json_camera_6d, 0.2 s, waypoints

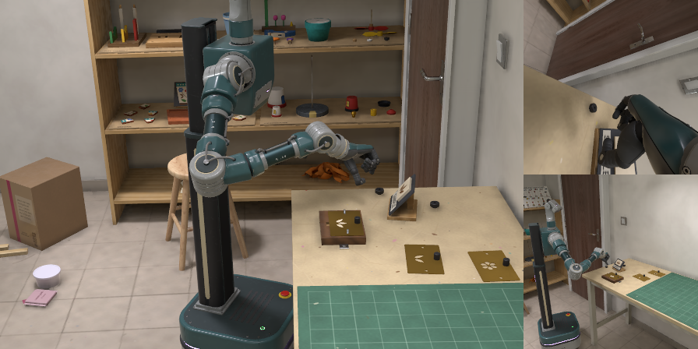R 311 14 2158, 53 83 16, 55 -48 68, 24, tips 16 20 106, 16 74 108, 6 43 74, -10 40 66, -21 39 60. Base. Camera 960, -4 -92 -40
{"arm": {"position": [0.311, 0.014, 2.158], "rotation": [-0.645, 0.272, 0.714, 0.551, -0.482, 0.681], "gripper": 0.024, "thumb": [0.016, 0.020, 0.106], "index": [0.016, 0.074, 0.108], "middle": [0.006, 0.043, 0.074], "ring": [-0.010, 0.040, 0.066], "little": [-0.021, 0.039, 0.060]}, "base": [0.000, 0.000, 0.000]}

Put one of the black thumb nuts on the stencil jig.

{"arm": {"position": [0.311, 0.014, 2.158], "rotation": [-0.645, 0.272, 0.715, 0.552, -0.482, 0.681], "gripper": 0.024, "thumb": [0.016, 0.020, 0.106], "index": [0.016, 0.074, 0.108], "middle": [0.006, 0.043, 0.073], "ring": [-0.010, 0.040, 0.066], "little": [-0.021, 0.039, 0.060]}, "base": [0.014, 0.052, -0.065]}
